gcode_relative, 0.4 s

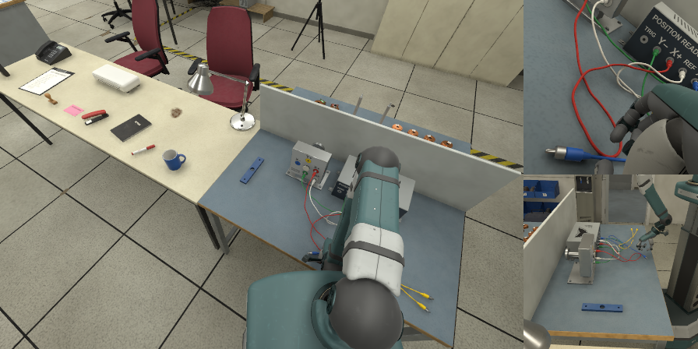R 321 -78 35, 6 10 -99, 87 -50 0, 13, tips 17 28 106, 17 67 108, 6 43 74. Base. Camera 13 172 1010, 59 -1 -81, -1 -100 0

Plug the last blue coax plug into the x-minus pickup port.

G91 G1 X-2.8 Y2.4 Z-1.2 A-0.7 B0.2 C0.9 S12.5
